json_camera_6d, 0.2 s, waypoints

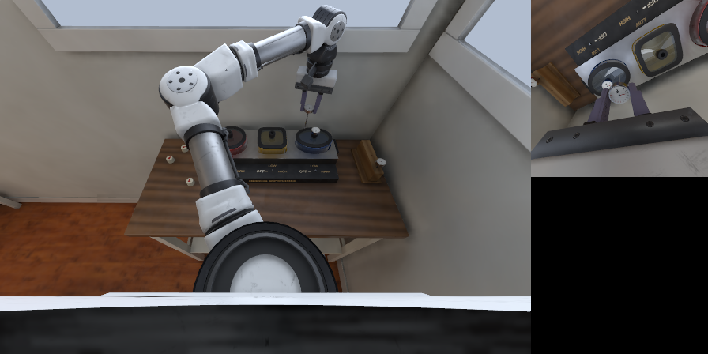R 148 -235 611, 1 54 84, -96 -23 16, 33. Base. Head 0 57. Camera 1454, 0 -54 -84
{"arm": {"position": [0.148, -0.235, 0.611], "rotation": [-0.280, 0.810, -0.516, -0.960, -0.231, 0.158], "gripper": 0.033}, "base": [0.000, 0.000, 0.000], "head": [0.001, 0.996]}

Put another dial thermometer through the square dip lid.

{"arm": {"position": [0.096, -0.244, 0.613], "rotation": [-0.280, 0.809, -0.518, -0.960, -0.232, 0.155], "gripper": 0.000}, "base": [0.000, 0.000, 0.000], "head": [0.000, 0.996]}
